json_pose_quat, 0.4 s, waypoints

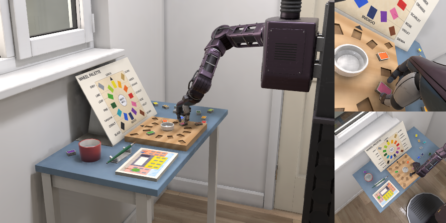R 462 -128 45, 0 0 -100, 87 -50 0, 12, tips 13 23 104, 13 58 105, 6 37 61, -8 34 54, -18 33 49. Base. Camera -98 1393 623, 36 -88 -31, -92 -38 -1
{"arm": {"position": [0.462, -0.128, 0.045], "rotation": [0.001, -0.866, -0.500, 0.001], "gripper": 0.012, "thumb": [0.013, 0.023, 0.104], "index": [0.013, 0.058, 0.105], "middle": [0.006, 0.037, 0.061], "ring": [-0.008, 0.034, 0.054], "little": [-0.018, 0.033, 0.049]}, "base": [0.000, 0.000, 0.000]}

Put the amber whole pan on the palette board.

{"arm": {"position": [0.429, -0.267, 0.045], "rotation": [0.003, -0.729, -0.684, 0.001], "gripper": 0.020, "thumb": [0.013, 0.016, 0.104], "index": [0.013, 0.062, 0.106], "middle": [0.006, 0.037, 0.063], "ring": [-0.008, 0.034, 0.056], "little": [-0.017, 0.032, 0.050]}}
